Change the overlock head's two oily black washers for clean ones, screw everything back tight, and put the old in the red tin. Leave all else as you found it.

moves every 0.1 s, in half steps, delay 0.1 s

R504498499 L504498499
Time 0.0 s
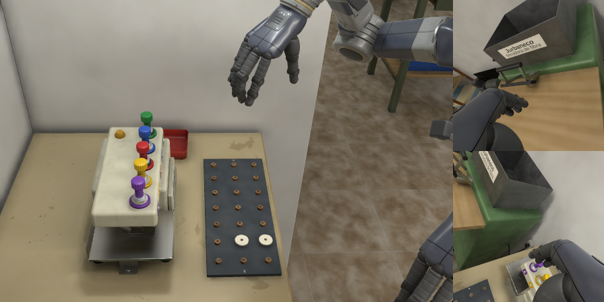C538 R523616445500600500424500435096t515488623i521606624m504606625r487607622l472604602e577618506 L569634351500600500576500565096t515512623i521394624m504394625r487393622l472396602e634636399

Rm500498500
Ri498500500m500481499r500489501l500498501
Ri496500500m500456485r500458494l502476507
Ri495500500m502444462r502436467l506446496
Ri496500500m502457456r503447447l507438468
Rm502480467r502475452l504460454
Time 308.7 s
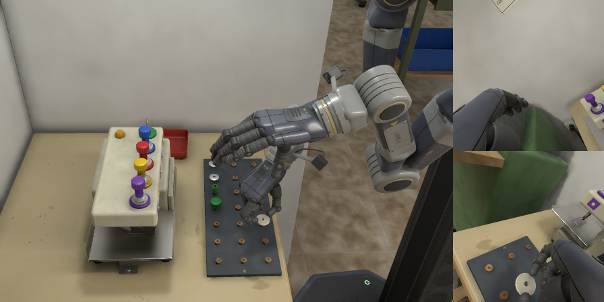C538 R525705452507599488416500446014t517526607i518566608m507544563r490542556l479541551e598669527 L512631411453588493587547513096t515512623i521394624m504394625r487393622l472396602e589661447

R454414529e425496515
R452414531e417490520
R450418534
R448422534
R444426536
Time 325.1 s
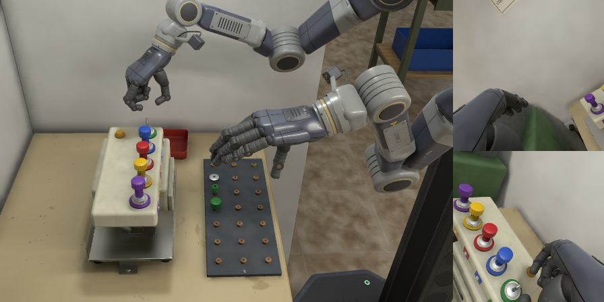C538 R463661495505600492416500446018t517524606i517570608m506544575r490540566l478540559e545647543 L512631411453588493587547513096t515512623i521394624m504394625r487393622l472396602e589661447

R590496520
R598502521
R594518519
R584536518
R569560515500498498500
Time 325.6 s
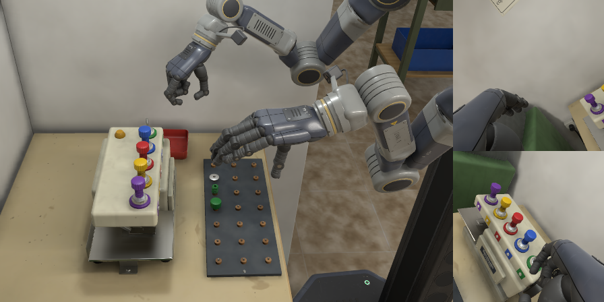C538 R485662501505600491416499446018t517524606i517570608m506544575r490540566l478540559e560658544 L512631411453588493587547513096t515512623i521394624m504394625r487393622l472396602e589661447

R555580512
R539594507
R524600504500500500500
R512602501
R506602500
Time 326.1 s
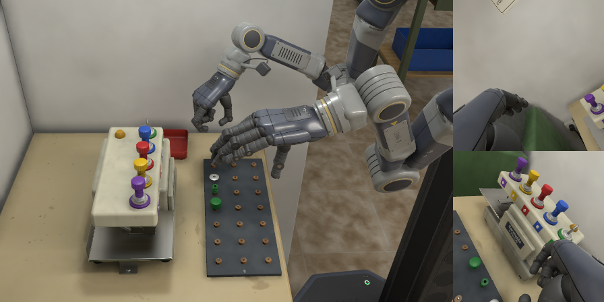C538 R498688504505599491416499445018t517524606i517570608m506544575r490540566l478540559e587668532 L512631411453588493587547513096t515512623i521394624m504394625r487393622l472396602e589661447

R504598500
R502590500
R502576500
R502558500
R502540500
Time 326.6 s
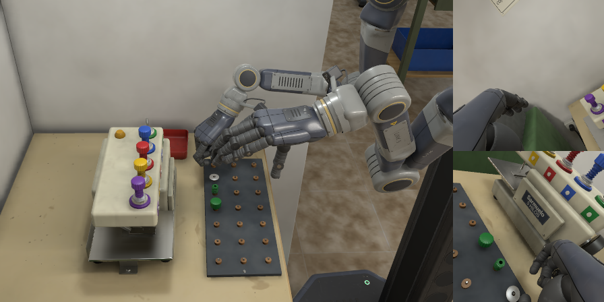C538 R499711504506599491416500445018t517524606i517570608m506544575r490540566l478540559e592669529 L512631411453588493587547513096t515512623i521394624m504394625r487393622l472396602e589661447

R502526500
R502512500
hold
hold
R502504500
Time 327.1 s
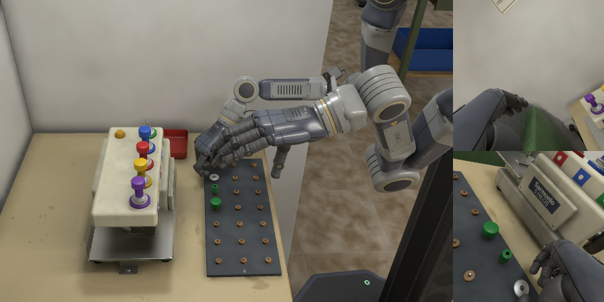C538 R499718504505599491416500445018t517524606i517570608m506544575r490540566l478540559e593669528 L512631411453588493587547513096t515512623i521394624m504394625r487393622l472396602e589661447

R502512500
R500516500
R500516500
R502512500
R502508500
